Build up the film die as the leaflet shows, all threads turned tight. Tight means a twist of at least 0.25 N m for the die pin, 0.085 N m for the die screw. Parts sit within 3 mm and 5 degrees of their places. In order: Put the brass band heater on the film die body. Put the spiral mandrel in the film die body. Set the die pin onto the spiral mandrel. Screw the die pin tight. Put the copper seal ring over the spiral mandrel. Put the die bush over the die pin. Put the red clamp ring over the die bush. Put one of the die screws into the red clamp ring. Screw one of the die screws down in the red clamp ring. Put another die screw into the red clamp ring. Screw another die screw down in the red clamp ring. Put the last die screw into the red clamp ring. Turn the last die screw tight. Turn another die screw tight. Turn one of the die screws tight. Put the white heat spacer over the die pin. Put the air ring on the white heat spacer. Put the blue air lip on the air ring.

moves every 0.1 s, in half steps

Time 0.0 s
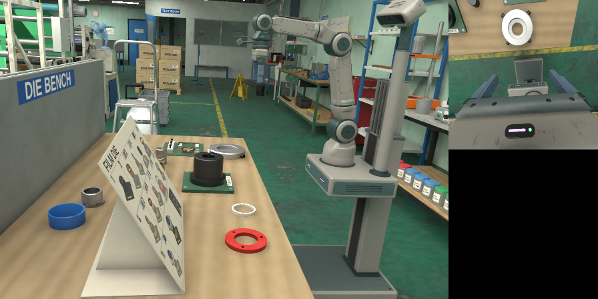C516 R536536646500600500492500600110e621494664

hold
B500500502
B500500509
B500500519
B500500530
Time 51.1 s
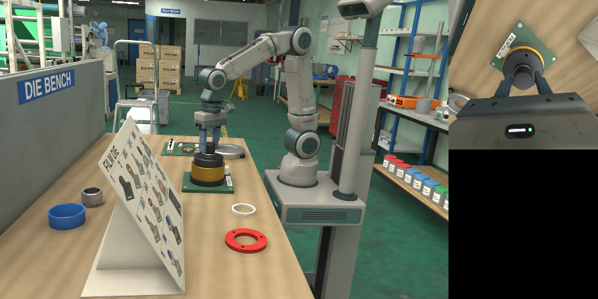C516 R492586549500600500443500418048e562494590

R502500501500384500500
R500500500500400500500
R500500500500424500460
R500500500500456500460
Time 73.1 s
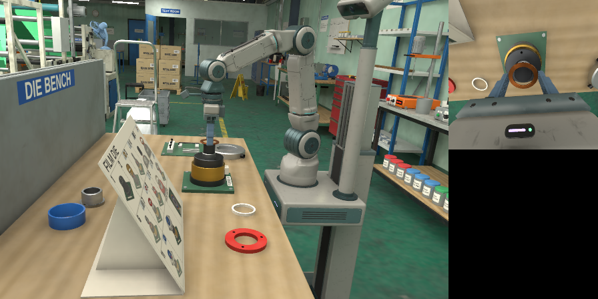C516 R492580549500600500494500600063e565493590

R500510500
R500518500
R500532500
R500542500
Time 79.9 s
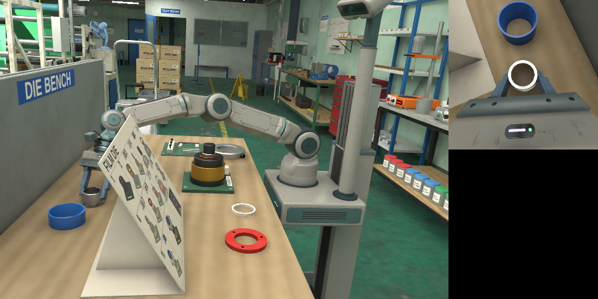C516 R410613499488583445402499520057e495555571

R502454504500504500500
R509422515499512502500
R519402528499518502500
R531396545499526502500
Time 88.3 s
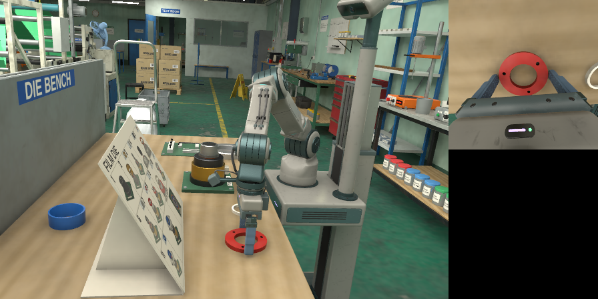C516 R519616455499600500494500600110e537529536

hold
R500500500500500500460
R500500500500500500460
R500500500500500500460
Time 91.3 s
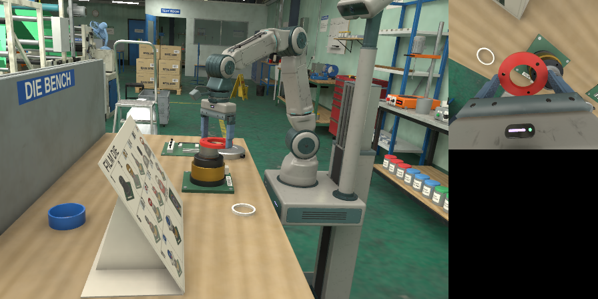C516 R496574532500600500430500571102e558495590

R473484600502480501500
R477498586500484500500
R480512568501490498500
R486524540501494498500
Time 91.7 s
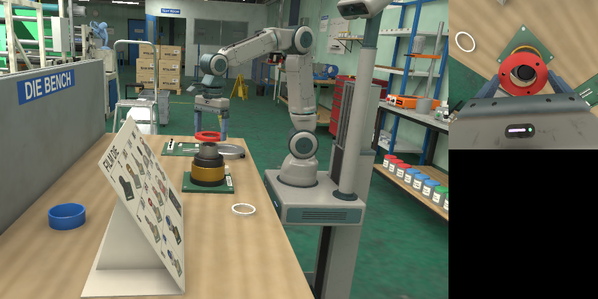C516 R492575548500600500423500564102e564493593

R495528516
R500518503
R501506498
hold
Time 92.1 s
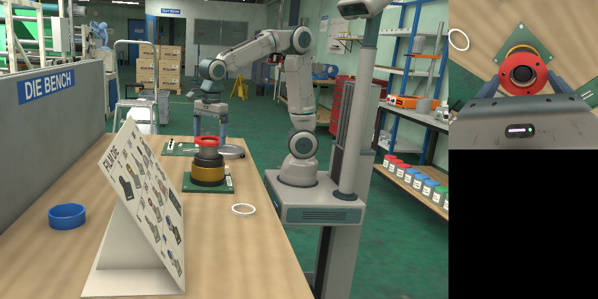C516 R491579549500600500423500563102e563494594

hold
R500498500
R500500500502500501500
R500508500
R501516498
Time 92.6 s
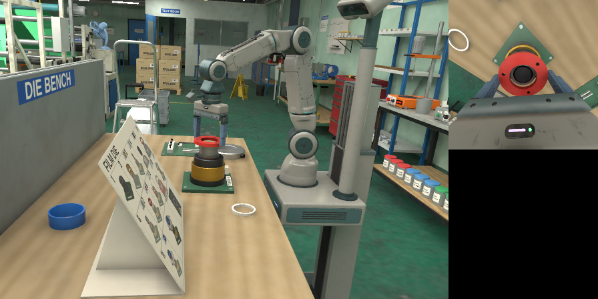C516 R491580549499600501422499563102e562494593

R500526500
R500534500
R502532501
R502522501
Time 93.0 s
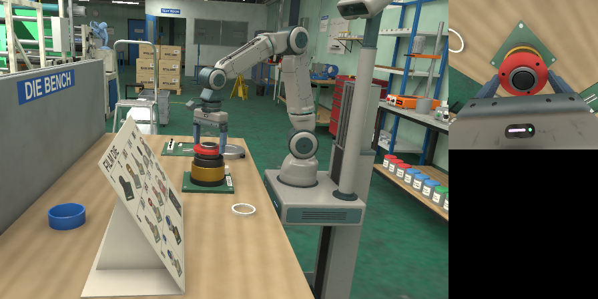C516 R491587549500600501422499563102e559494593

R502510501
hold
hold
R499500502500500500510
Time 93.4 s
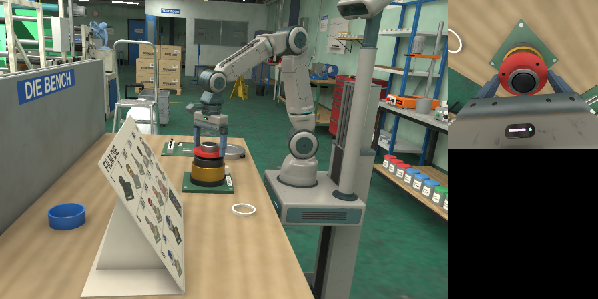C516 R492588549500600501422499563102e559494593

hold
hold
hold
R500496500
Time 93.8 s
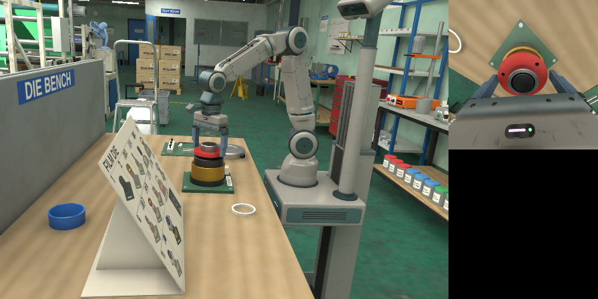C516 R491588549500600501422499563110e559494594

R500480500
R500460500500500500460
R499446504500500500460
R493444515500500500460
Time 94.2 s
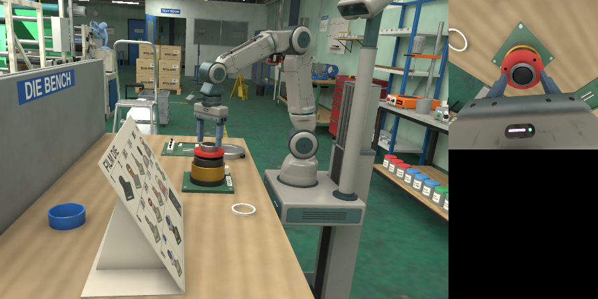C516 R491580550499600501422499563060e562494594

R480456542500502500460
R467472568500506500466
R458488586500508500500
R453498593500508500500
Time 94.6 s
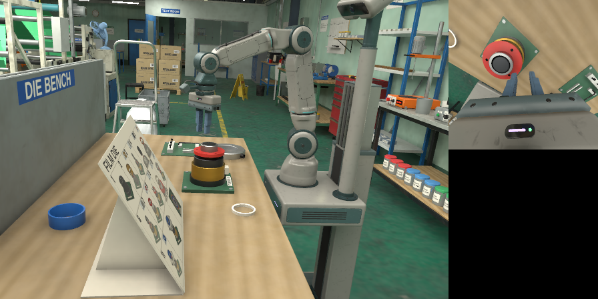C516 R484574564499600501425499566026e564493595

R452506597500508500500
R451510599500510500500
R452514597500510500500e468508528
R452518597500512500500e464510533
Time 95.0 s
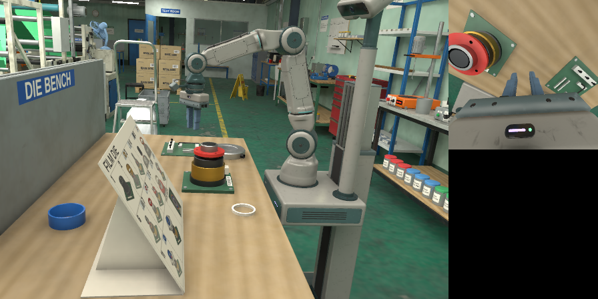C516 R474577584500600500430500571026e558494600

R454522596500512500500
R453522593500510500500
R453526593500510500500
R454528596502512501500
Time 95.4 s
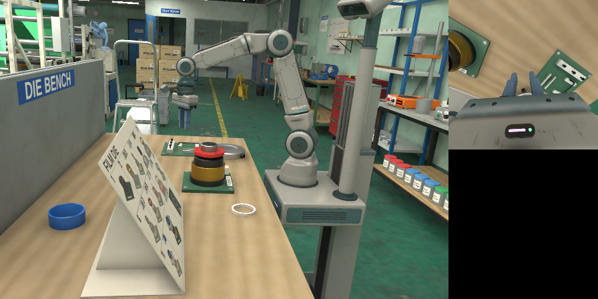C516 R464582604500600500436500577026e550497606

R454530596502512501500
R454534591500510500500
R456540590500508500500
R457544588502508501500
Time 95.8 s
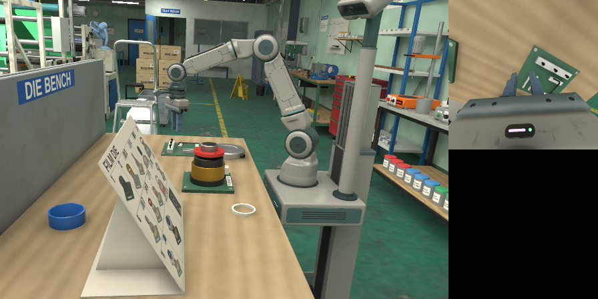C516 R455589623500600500441500581026e539503614

R461550579502508501500
R467556568500506500500
R480552542500504500500
R491540518
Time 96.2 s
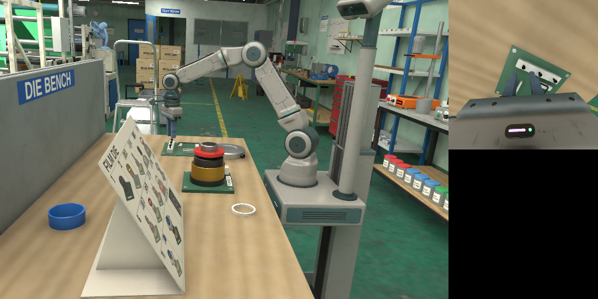C516 R449600635501600500445500583026e530510621

R499522502
R500508500
hold
hold
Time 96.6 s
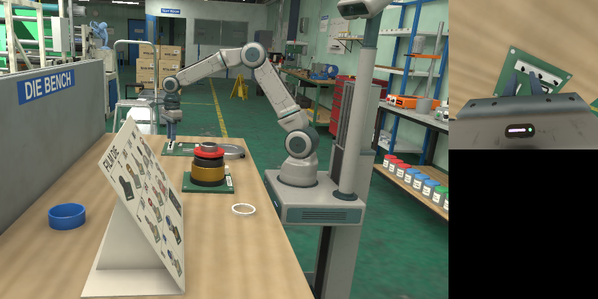C516 R449602635500600501445500583026e529510622

R500522500
R498540499
R498538499
R500518500
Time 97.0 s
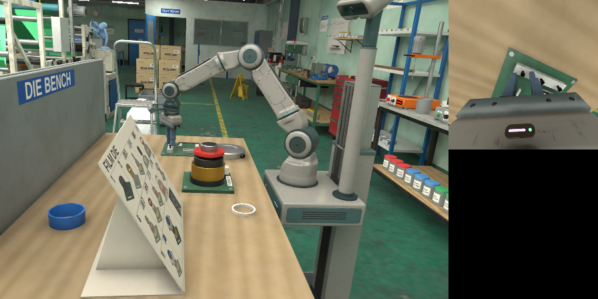C516 R449608635500600501444500583026e527512623

R503506500
R500502500
hold
R500500500500500500474
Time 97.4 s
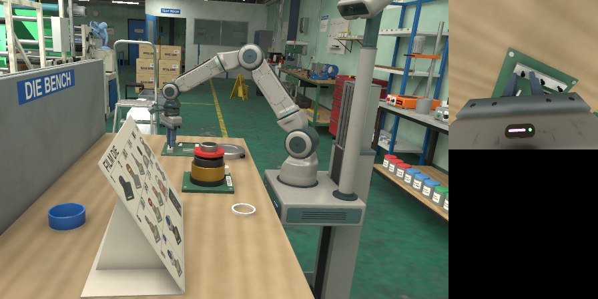C516 R449609635500600501444500583026e527512623

hold
R500500500
hold
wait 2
R500482500
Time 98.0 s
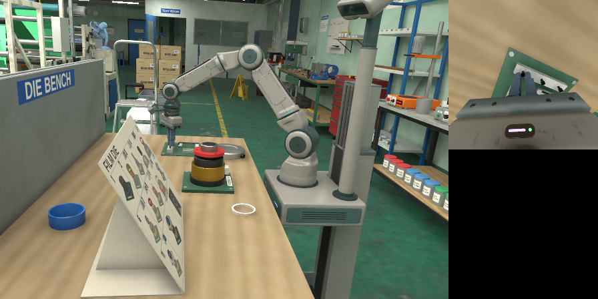C516 R449609635500600501444500583009e527512623

R501464498
R505446494500506500500
R509436485500512500500
R519428462500520500500
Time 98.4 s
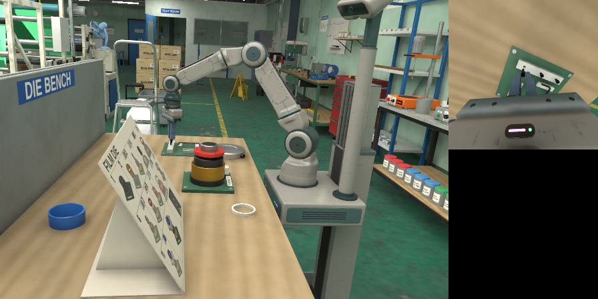C516 R450599634500600501448499585009e531509620

R531424438500528500500
R540432419500536500500
R545442413500540500500
R547450410498544499500
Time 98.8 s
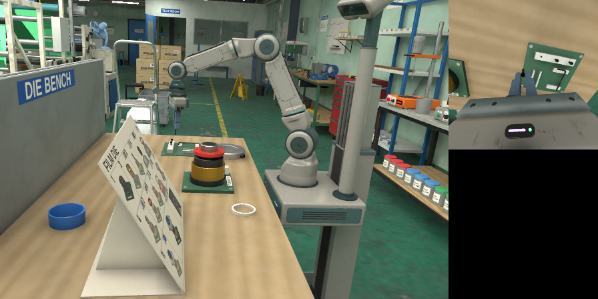C516 R457585619500600501470499595009e541501611

R548456406498546499500
R549462404498550499500
R551464402500552500500
R551468402500552500500
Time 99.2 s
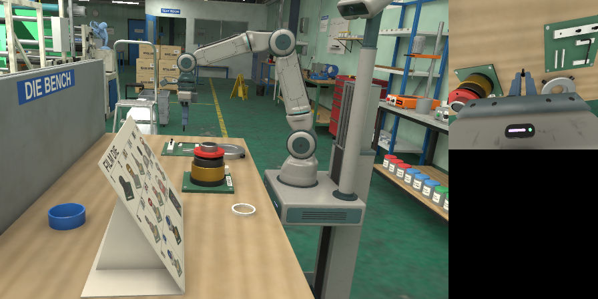C516 R467576599500600501505499600009e553496602

R550472400498554499500
R550476400498554499500
R551476402500552500500
R552480401500552500500
